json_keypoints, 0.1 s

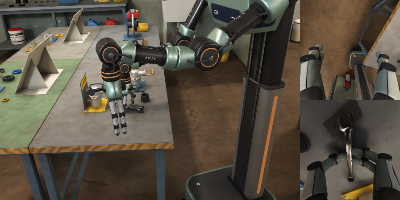R 509 -275 7, -4 3 -100, 73 69 -1, 8, tips 0 -14 130, 12 11 131, -12 10 130. L 657 238 258, 0 0 -100, 0 -100 0, 126, tips 0 75 145, 12 -74 147, -12 -74 147. Base. Camera 769 1051 745, -25 -85 -46, -95 30 -4
{"right": {"points": [514.0, -279.0, 126.8, 499.4, -284.6, 7.0, 519.5, -265.7, 6.9], "thumb": [0.0, -14.3, 129.8], "index": [11.5, 10.5, 130.7], "middle": [-11.5, 10.3, 130.4]}, "left": {"points": [657.0, 238.2, 377.9, 656.8, 165.3, 257.8, 656.7, 311.4, 258.0], "thumb": [0.0, 75.1, 145.4], "index": [11.5, -74.1, 146.5], "middle": [-11.5, -74.1, 146.5]}, "base": [0.0, 0.0, 0.000]}

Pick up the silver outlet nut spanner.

{"right": {"points": [513.2, -279.1, 125.2, 501.9, -282.1, 5.3, 516.5, -268.4, 5.3], "thumb": [0.0, -4.3, 123.8], "index": [11.5, 3.1, 126.6], "middle": [-11.5, 2.9, 126.7]}, "left": {"points": [656.9, 238.0, 377.8, 656.6, 165.1, 257.8, 656.6, 311.2, 257.9]}, "base": [-0.1, 0.1, 0.000]}
